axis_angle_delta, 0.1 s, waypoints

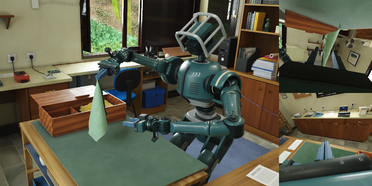R 611 -146 379, 85 39 -36, 44 -89 7, 2. L 531 21 176, 35 -92 -18, 94 35 1, 44. Base. Camera 1230 1089 764, -55 -77 -32, -82 57 3

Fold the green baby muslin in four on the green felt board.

right position: 0.0 0.0 0.0; rotation: -0.66 0.35 -0.66 0.8; gripper: 0.0
left position: 0.0 0.0 0.0
base: 0.0 0.0 0.0
